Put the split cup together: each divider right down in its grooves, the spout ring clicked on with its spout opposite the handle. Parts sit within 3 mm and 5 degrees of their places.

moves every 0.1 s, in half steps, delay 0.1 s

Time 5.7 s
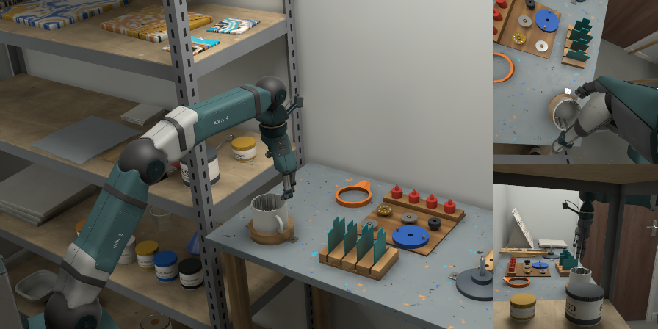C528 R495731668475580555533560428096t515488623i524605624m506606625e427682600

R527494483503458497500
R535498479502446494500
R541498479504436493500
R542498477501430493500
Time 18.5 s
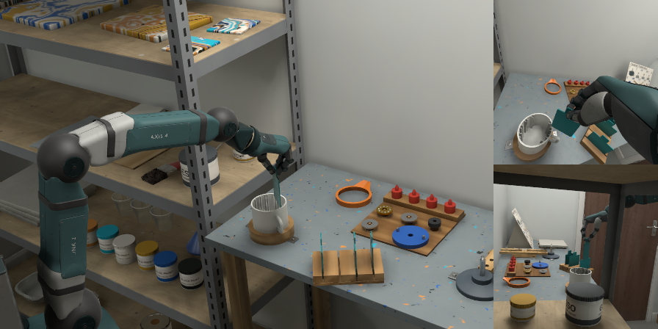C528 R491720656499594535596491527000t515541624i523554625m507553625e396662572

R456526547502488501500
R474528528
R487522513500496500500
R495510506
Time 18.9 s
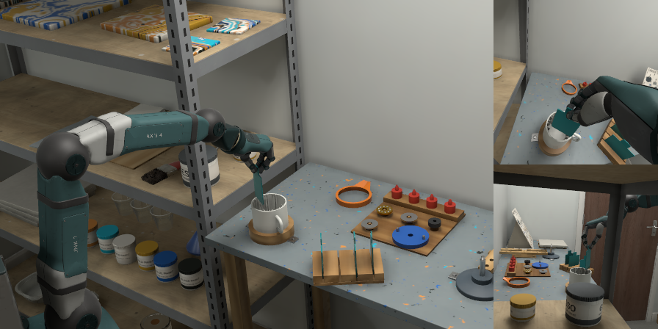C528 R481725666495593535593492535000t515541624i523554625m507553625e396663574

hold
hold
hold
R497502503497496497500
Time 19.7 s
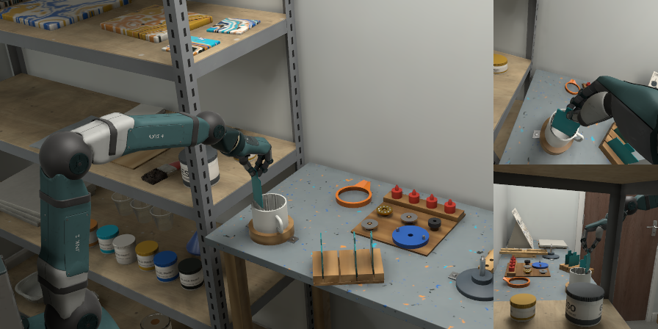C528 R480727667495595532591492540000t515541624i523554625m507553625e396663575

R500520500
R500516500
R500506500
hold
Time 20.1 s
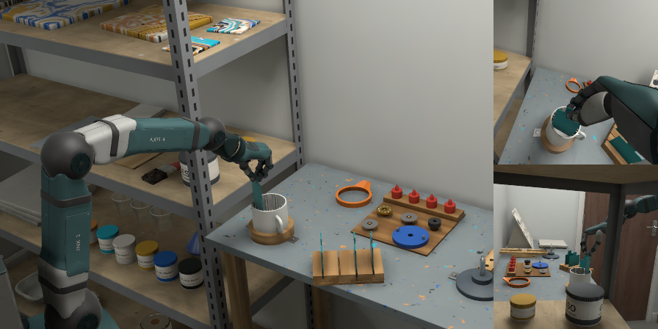C528 R480731667495595532591492540000t515541624i523554625m507553625e397663575

hold
R501514498
R501528498
R501542498
R500550497
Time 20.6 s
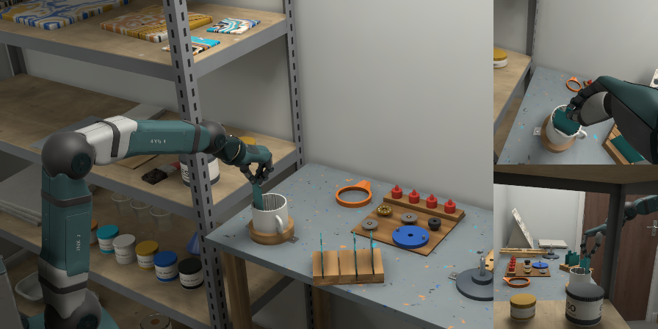C528 R480733667495595532591492540000t515541624i523554625m507553625e397663576

R501552496
R503548497
R501538498
R501524498
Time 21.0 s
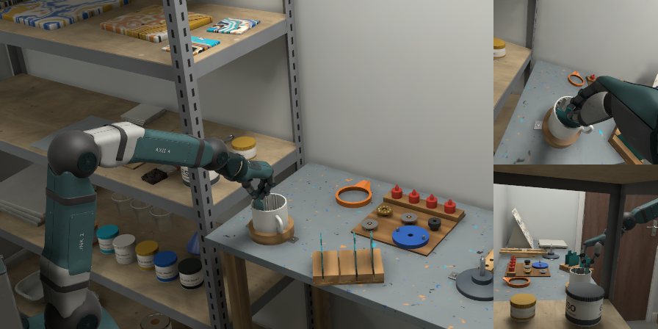C528 R480745666495595531591492540000t515541624i523554625m507553625e400664579

R498512499
R500504500
R500500500
hold
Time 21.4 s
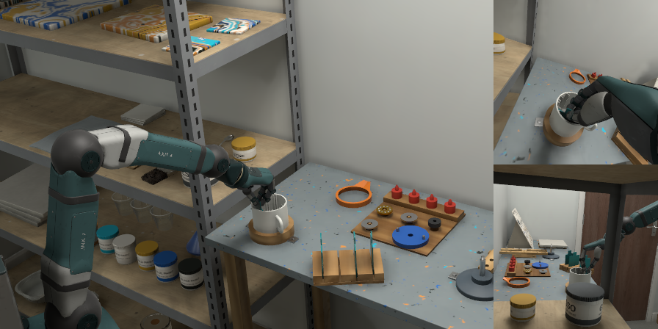C528 R480747666495595531591492540000t515541624i523554625m507553625e401664579

Rt501510497i499496499m499494498
R503500500t500503499i500498499m500498499
Rt500499500i500501500m500501500
R504500501t500497500i500503500m500503500
R503498503t500496500i500505500m500505500
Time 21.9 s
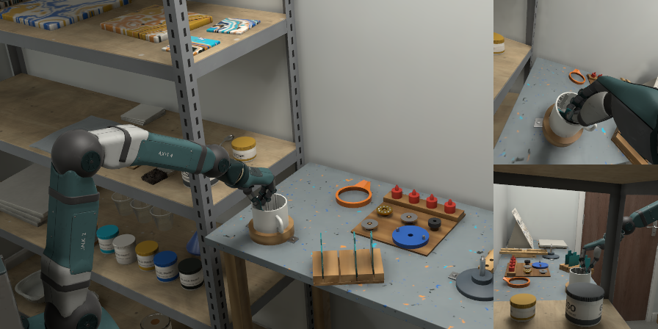C528 R481747666495595531591492540000t515540624i524555625m507554626e401664579

R502494501t500494500i500506500m500506500
R503490500t500494500i500503500
R503480500t500497500
R501470498m499500500
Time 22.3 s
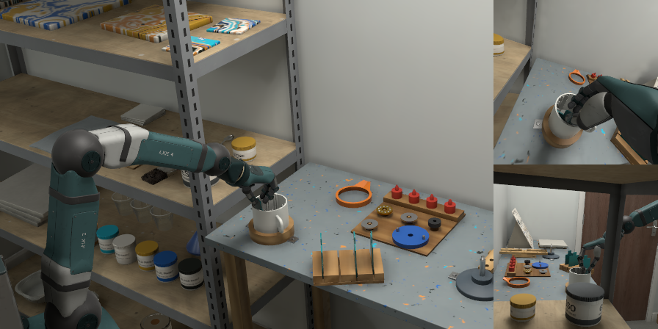C528 R481746667495595531591492540011t515534624i523561625m507560625e401664579

R505464491500502500500
R514464480500506500500
R529470462502512501500
R545478441503518500500
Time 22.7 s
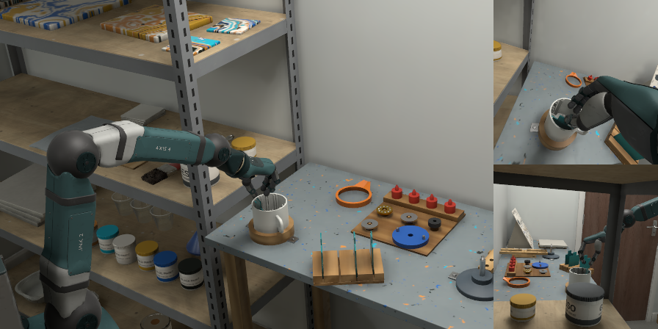C528 R483739664496595532592492537012t515533624i523560625m506560625e399663576

R558488423504524501500
R568496411504528501500
R571500403504530501500
R574502400504530501500
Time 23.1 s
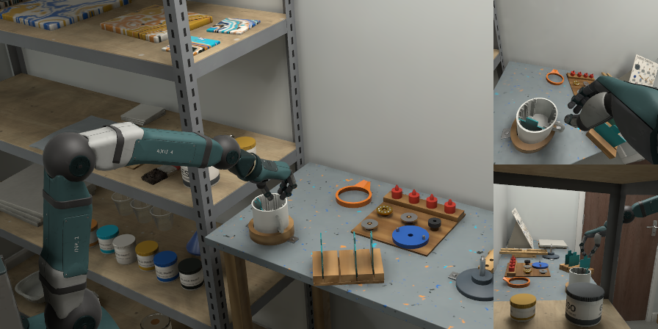C528 R494736650500594535597492523012t515533624i523560625m506560625e399663573

R573502402504528501500
R567504408504528501500
R557510420504522498500
R545516436503518497500
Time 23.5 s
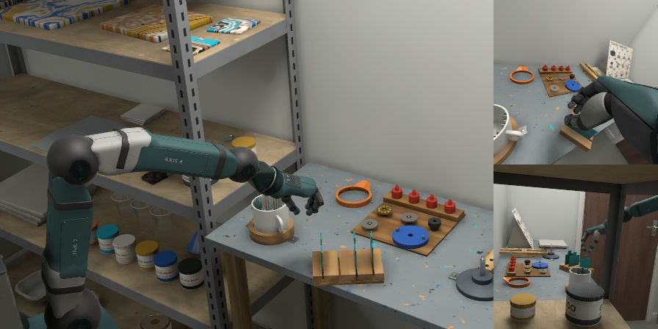C528 R510737630507592538600492499012t515533624i523560625m506560625e402663571

R530522457501512498500
R517522476500506500500
R507514488
hold
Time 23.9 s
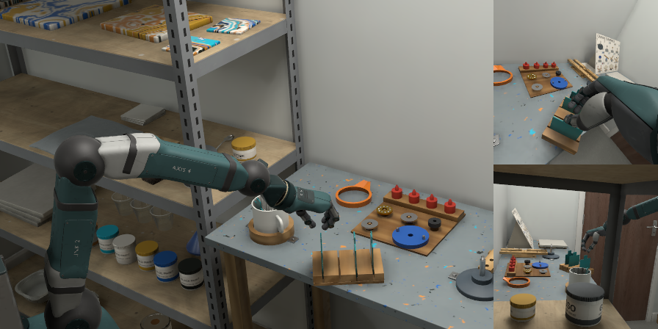C528 R516741622511592539599492492012t515533624i523560625m506560625e405664571

hold
R501500498
hold
hold
R500510500
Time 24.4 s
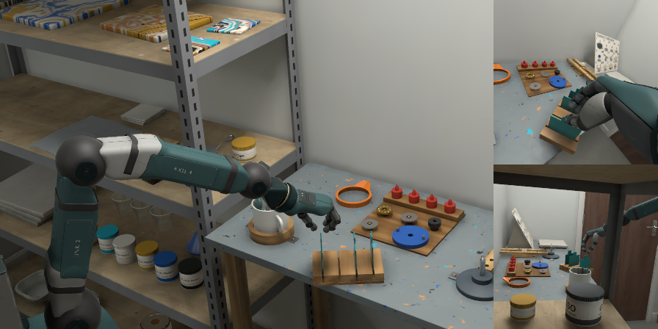C528 R516741622511592538599492492012t515533624i523560625m506560625e405664571

R500522500502502501500
R500530500
R500530500
R500524500
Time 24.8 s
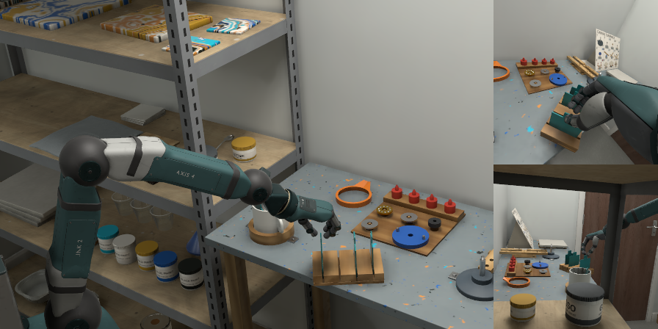C528 R516746622511592539599492491012t515533624i523560625m506560625e407665572

R500518500
hold
hold
R500500500
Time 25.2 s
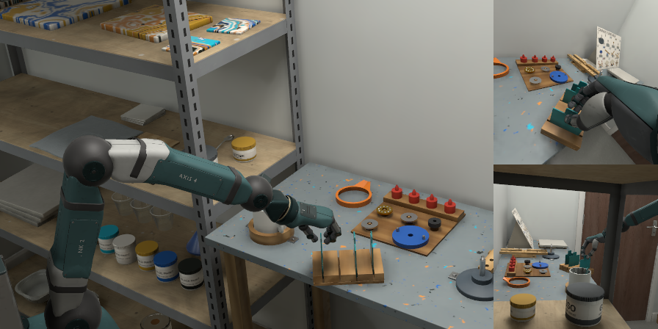C528 R516749622511592539599492491012t515533624i523560625m506560625e408665573

hold
Rt500505500i500496500m500495500
hold
Rt500505500i500496500m500495500
Rt500505500i500495500m500494500
Rt500505500
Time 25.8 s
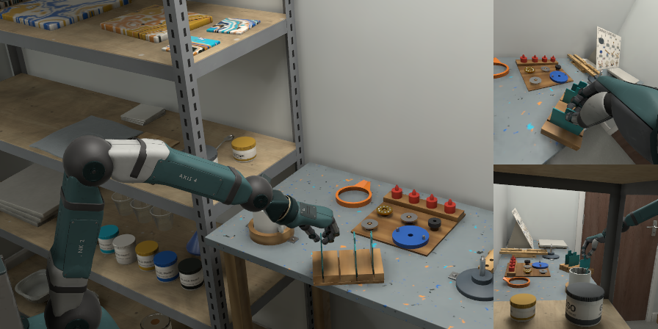C528 R516749622511592539599492491003t515538625i523556625m506555626e408665573

Rt500502500i500495500m500499500
Rt500505498i500499499m500497498
Rt501510496i499497498m500495497
Rt501514494i499496497m500493496
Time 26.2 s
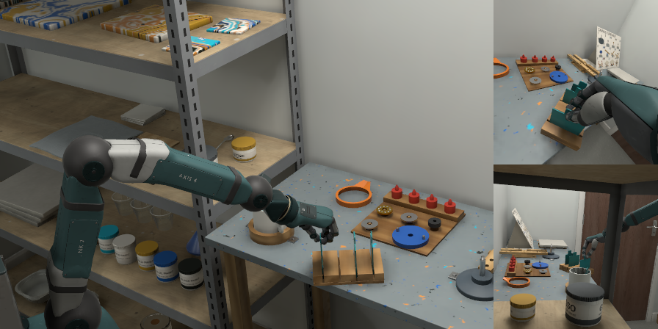C528 R516749622511592539599492491000t515539625i524553625m506553626e408665573

Ri499495498
R501498498m499493496
R501484498
R500468500t501512496
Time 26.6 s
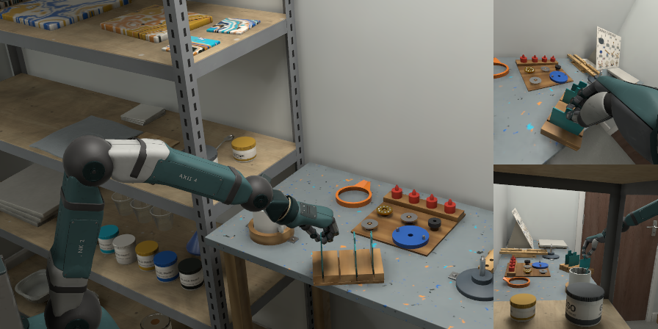C528 R516748622511592539599492491000t516540624i524553625m507553625e407665572

R500448500
R499434502
R496416505499498502500
R491408511499496502500
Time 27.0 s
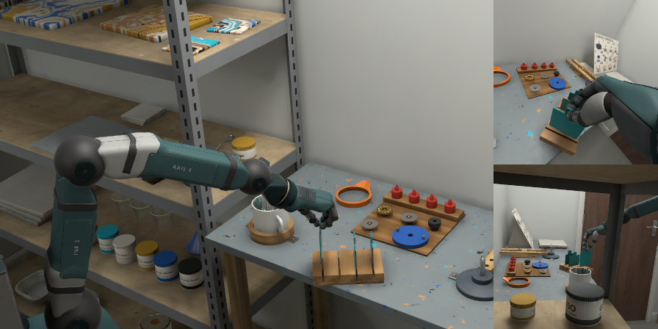C528 R516737622510592539599492491000t516540624i524553625m507553625e404664571

R482418529498492499500
R469438547498486499500
R455464571497480500500
R441482591497476500500
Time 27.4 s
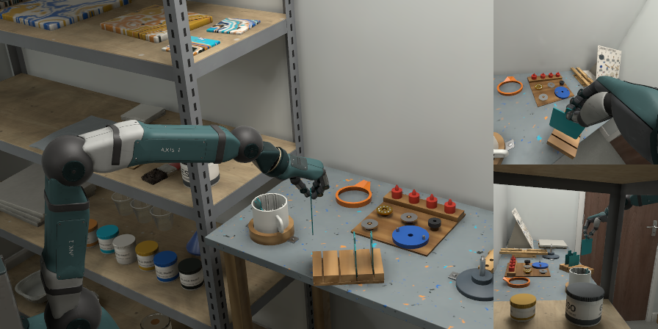C528 R509721631507592538600492501000t516540624i524553625m507553625e398663570

R432494605497472500500
R429498610497470500500
R427502611498472499500
R431504606498472499500
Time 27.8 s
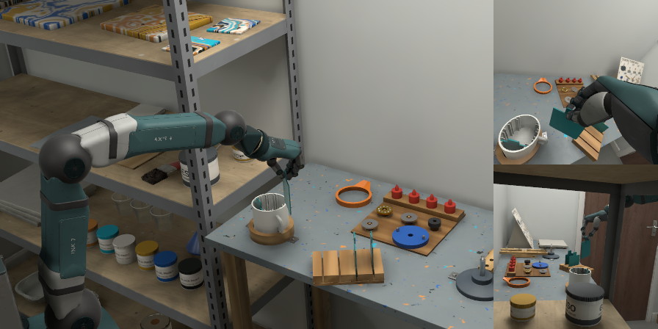C528 R495720653500593536597492522000t516540624i524553625m507553625e397663573

R440512593498476499500
R452522574500482500500
R468528549500488500500
R481526526
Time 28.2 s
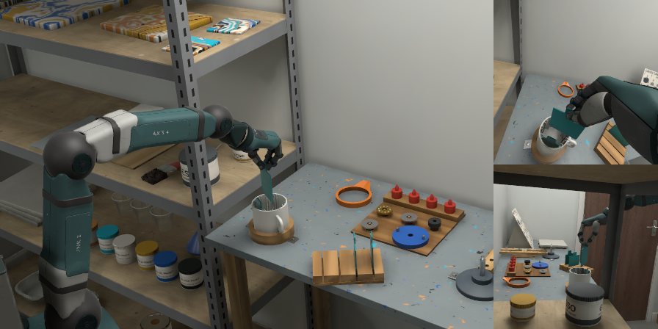C528 R486723667496594535593491535000t516540624i524553625m507553625e398663576

R491516511
hold
hold
hold
R501504506497496500500
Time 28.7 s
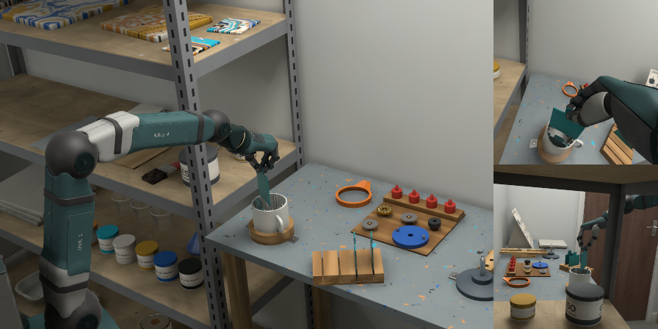C528 R484726669495594535593491536000t516540624i524553625m507553625e399663577

R501506508496494499500
R502508507496496499500
R502510501
R501520498
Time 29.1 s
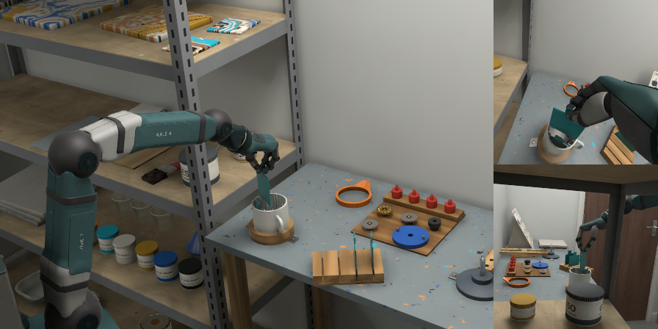C528 R484727670495594532592492539000t516540624i524553625m507553625e400664578

R501528498
R498520499
hold
R500500500
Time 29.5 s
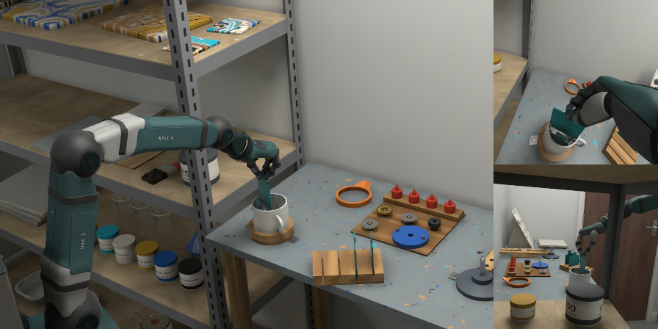C528 R484731670495594532592492539000t516540624i524553625m507553625e400664579

hold
hold
hold
R500512497
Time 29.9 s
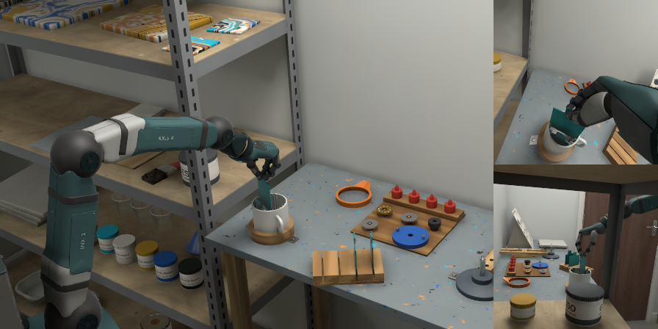C528 R485731670495595532592492539000t516540624i524553625m507553625e401664579

R502526494
R504540493498500499500
R502548494
R501548496
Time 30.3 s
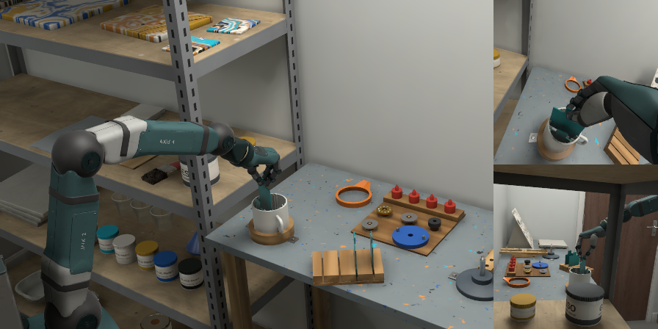C528 R485736669495595532592492539000t516540624i524553625m507553625e401664579

R503544497
R503534497
R501524498
R500512497
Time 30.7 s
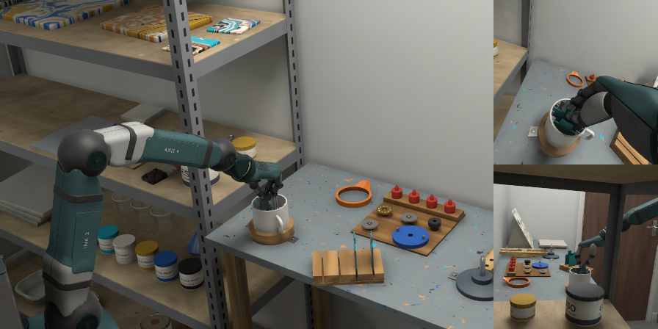C528 R485746668495595532592492539000t516540624i524553625m507553625e404665582

hold
Rt502513496i498494498m499494498
hold
Rt501509497i499495498m499495498
R503500500t500503499i500498500m500498499
R504500501t500499500i500501500m501501499
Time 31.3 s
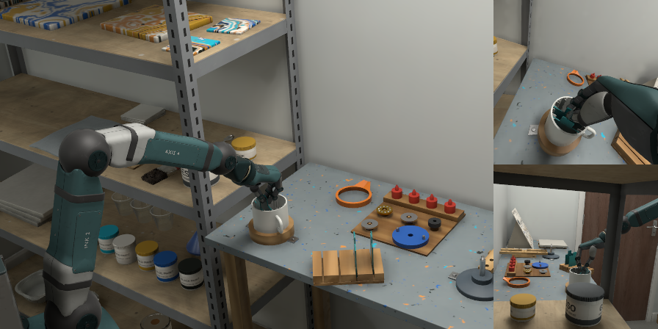C528 R485747668495595532592492539000t516540624i524554625m506553626e404665582

R504500501t500497500i500503500m501503500
R504498501t500495500i500506500m500506500
R504496501t500494499m500507500
R503490500t499495499
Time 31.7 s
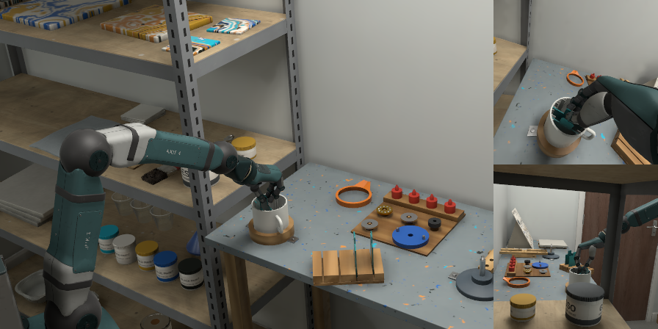C528 R486747669495595531592492539004t516537625i524556625m507556626e404665582

R501480498t499496499m500502500
R501468498i500501500
R508464494500502500500t500501500
R517466483500506500500
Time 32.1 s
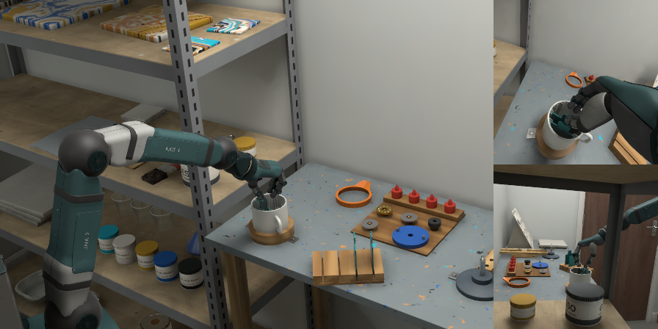C528 R486742668495595531592492539014t515531624i524560625m507560625e403665581

R533472465500510500500t500502501
R549480450500514500500
R567490434502520501500
R577496421502522501500
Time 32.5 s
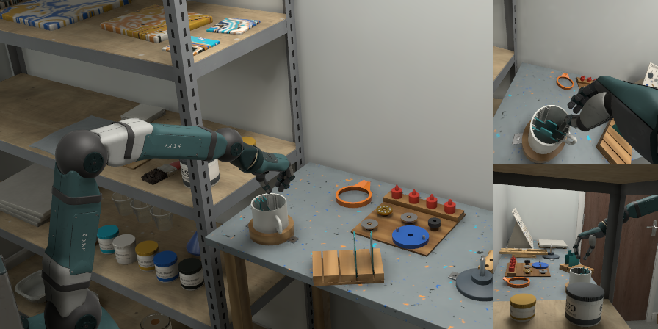C528 R494737660498595532595492531012t515533625i524560625m507560626e404665578

R584500416501524498500
R586500413501524498500
R586500410501524498500
R586500410501522498500
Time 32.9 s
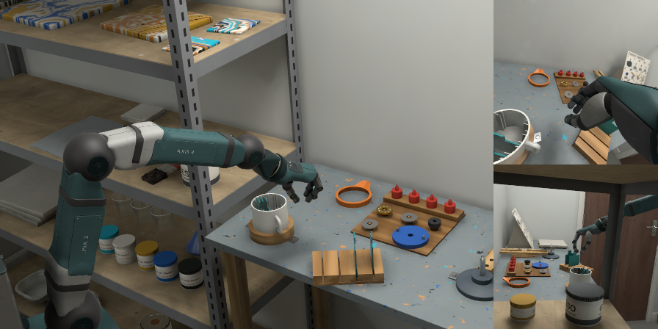C528 R512736644503594533599492514012t515533625i524560625m507560626e409666577

R582502415500522500500
R577504421500520500500
R563510433501516498500
R550514445501512498500
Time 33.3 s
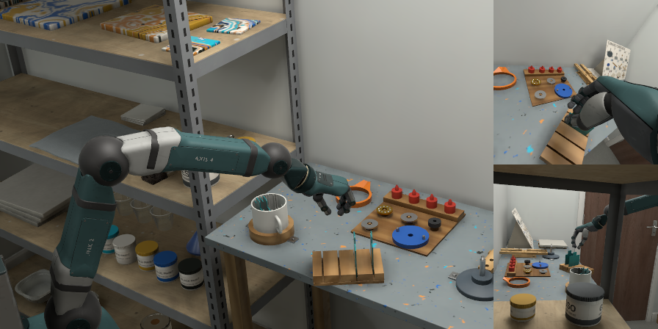C528 R527737629507594533600492500012t515533625i524560625m507560626e415668576

R532518464501508498500
R518520478
R509514489
R504506495500500500500
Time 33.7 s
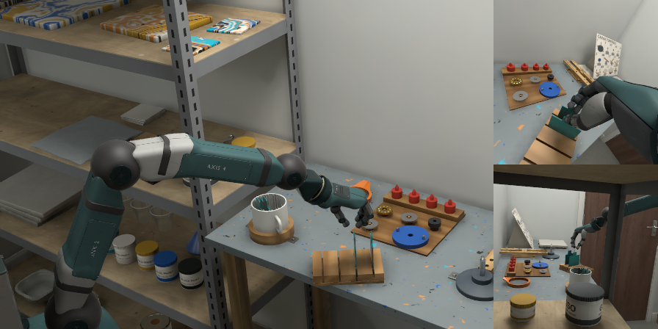C528 R535740621510594533599491493012t515533625i524560625m507560626e420670576

hold
hold
R500510497
R501522498499500502500
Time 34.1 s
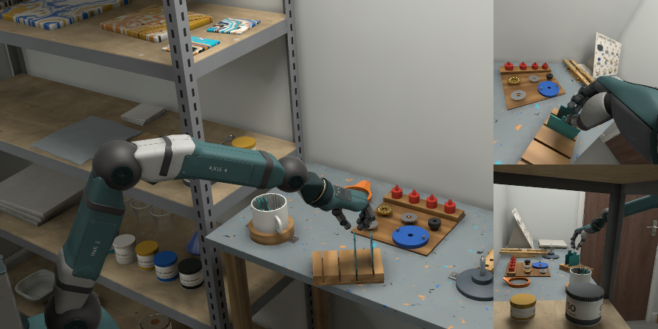C528 R535741621510594533599491493012t515533625i524560625m507560626e420670576

R503530500
R502528501
R498524499
R498518499
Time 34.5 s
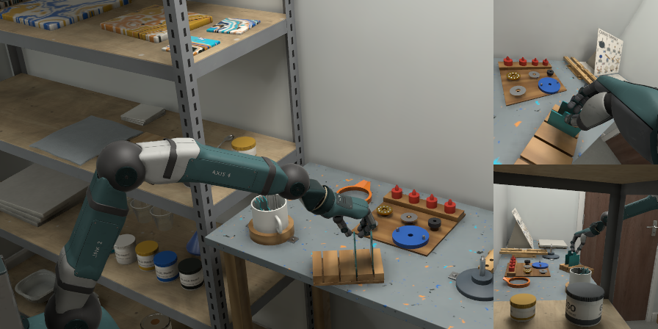C528 R535746621510594533599492493012t515533625i524560625m507560626e422671576

R500510500
hold
R500500500
hold
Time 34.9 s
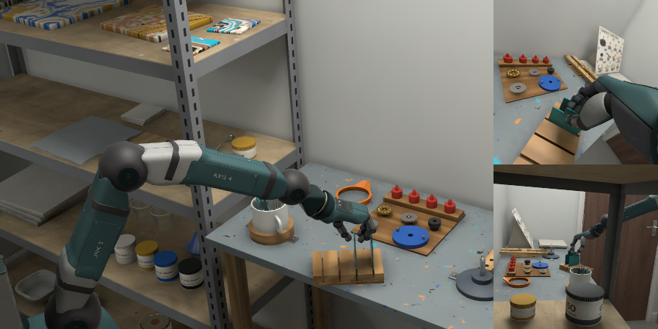C528 R535749621510594533599492493012t515533625i524560625m507560626e423671576

Rt500506500i500495500m500494500
hold
Rt500506500i500494500m500494500
Rt500506500i500494500m500494500
R500496500t500503499i500498499m500498499
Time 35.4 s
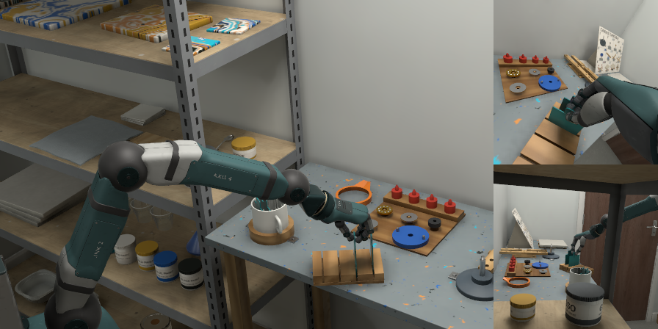C528 R535749621510594533599492493001t515539625i524555626m507554626e423671576

R500486500t501508497i499497498m499497498
R500470500t501513495i498496498m499495497
R500452500t501514495i498495498m499494497
R500436500i499493498m500493497
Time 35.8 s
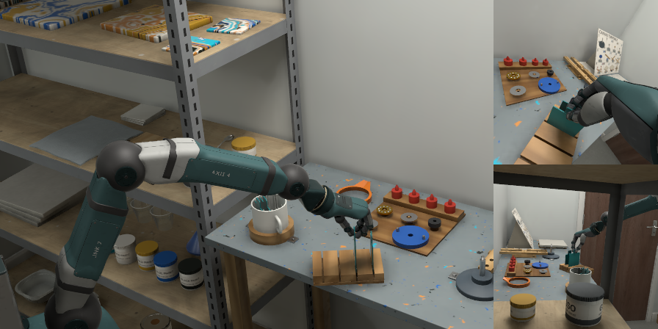C528 R535744621510594533599492493000t515541624i523554625m506554626e422671576

R496420505
R491410511500498500500
R479420522500496500500
R467436537500492500500
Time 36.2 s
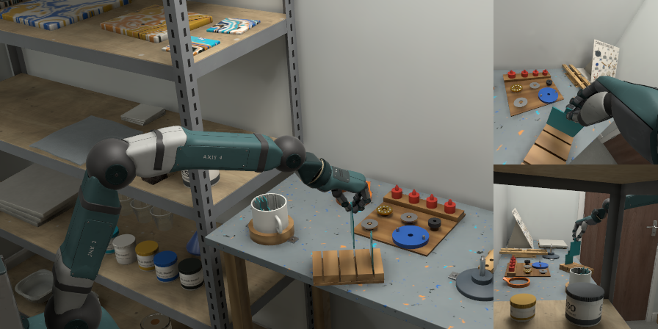C528 R534727622510594533600492494000t515541624i524553625m507553626e418669575

R448460558500486500500
R432478576500482500500
R421492588500480500500
R416498594500478500500
